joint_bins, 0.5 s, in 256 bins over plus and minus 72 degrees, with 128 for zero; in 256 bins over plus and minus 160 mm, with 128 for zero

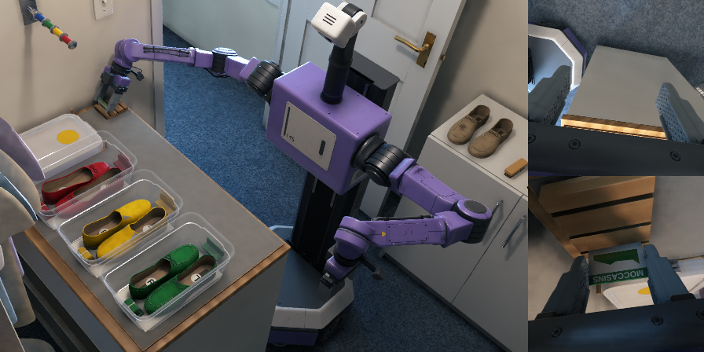R joints 142 121 56 84 -74 -85 -7, 390 -701 852, 55 0 -84, 0 100 0, 59. L joints 156 79 36 115 -36 -119 -18, 418 379 980, 0 0 -100, 100 0 0, 94. Torso joints 672. Base. Camera 1214 729 2204, -54 -43 -72, -71 70 11

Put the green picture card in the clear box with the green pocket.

123 125 138 136 133 119 139 153 128 128 128 128 128 128 128 255 128 128 128 128
